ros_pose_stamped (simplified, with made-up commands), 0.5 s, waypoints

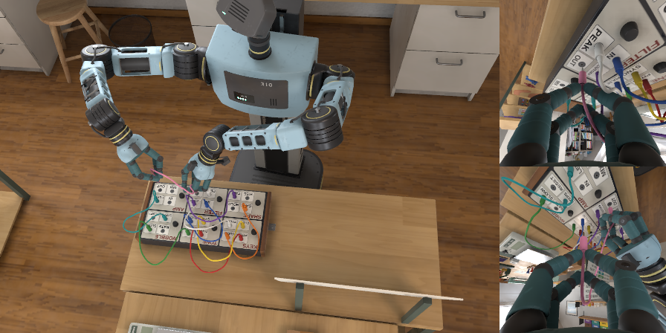R 465 -209 250, 29 56 -77, -88 47 1, 1, tips 18 -7 131, 19 10 131, -19 6 130, -19 -6 130. L 418 -145 114, 37 -42 -83, 74 67 -1, 1, tips 19 8 130, 19 -10 131, -19 -6 131, -19 5 132. Base. Camera 962 290 1383, -45 -19 -87, -26 96 -8
right_pose: {position: {x: 0.4649, y: -0.2093, z: 0.2500}, orientation: {x: -0.484, y: 0.807, z: 0.177, w: 0.288}}
right_gripper: {position: 0.0014}
right_thumb: {thumb_x: 0.0185, thumb_y: -0.0073, thumb_z: 0.1308}
right_index: {index_x: 0.0186, index_y: 0.0102, index_z: 0.1307}
right_middle: {middle_x: -0.0186, middle_y: 0.0058, middle_z: 0.1298}
right_ring: {ring_x: -0.0186, ring_y: -0.0056, ring_z: 0.1302}
left_pose: {position: {x: 0.4183, y: -0.1451, z: 0.1137}, orientation: {x: 0.389, y: 0.874, z: -0.121, w: 0.266}}
left_gripper: {position: 0.0015}
left_thumb: {thumb_x: 0.0188, thumb_y: 0.0081, thumb_z: 0.1303}
left_index: {index_x: 0.0186, index_y: -0.0096, index_z: 0.1306}
left_middle: {middle_x: -0.0186, middle_y: -0.0055, middle_z: 0.1313}
left_ring: {ring_x: -0.0186, ring_y: 0.0054, ring_z: 0.1315}
base: {forward: 0.0000, left: 0.0000, turn_left: 0.000}

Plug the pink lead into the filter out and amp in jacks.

right_pose: {position: {x: 0.4648, y: -0.2094, z: 0.2499}, orientation: {x: -0.484, y: 0.807, z: 0.177, w: 0.287}}
right_gripper: {position: 0.0000}
right_thumb: {thumb_x: 0.0185, thumb_y: 0.0009, thumb_z: 0.1272}
right_index: {index_x: 0.0186, index_y: -0.0030, index_z: 0.1250}
right_middle: {middle_x: -0.0186, middle_y: -0.0042, middle_z: 0.1249}
right_ring: {ring_x: -0.0186, ring_y: 0.0050, ring_z: 0.1253}
left_pose: {position: {x: 0.4176, y: -0.1468, z: 0.1047}, orientation: {x: 0.392, y: 0.880, z: -0.110, w: 0.244}}
left_gripper: {position: 0.0000}
left_thumb: {thumb_x: 0.0188, thumb_y: 0.0003, thumb_z: 0.1269}
left_index: {index_x: 0.0186, index_y: 0.0028, index_z: 0.1248}
left_middle: {middle_x: -0.0186, middle_y: 0.0087, middle_z: 0.1236}
left_ring: {ring_x: -0.0186, ring_y: -0.0089, ring_z: 0.1238}
base: {forward: 0.0000, left: 0.0001, turn_left: 0.000}
